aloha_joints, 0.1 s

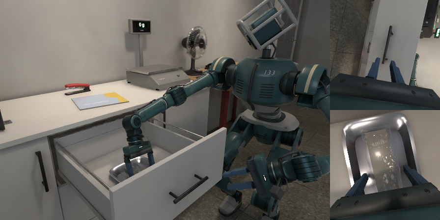R joints 72 14 -64 25 84 -76 -87, 655 -181 29, 7 36 -93, 100 2 9, 99. L joints 48 44 -45 81 -71 54 21, 585 158 134, 34 -83 -45, -1 -48 88, 29. Torso joints 164. Camera 1128 421 566, -67 -67 -33, -71 71 0
[0.836, 0.762, -0.784, 1.411, -1.238, 0.951, 0.362, 0.26, 1.265, 0.239, -1.116, 0.435, 1.472, -1.334, -1.519, 0.90, 0.164]

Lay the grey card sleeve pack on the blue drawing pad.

[0.836, 0.762, -0.784, 1.411, -1.238, 0.951, 0.362, 0.26, 1.265, 0.237, -1.115, 0.429, 1.472, -1.333, -1.524, 0.87, 0.164]
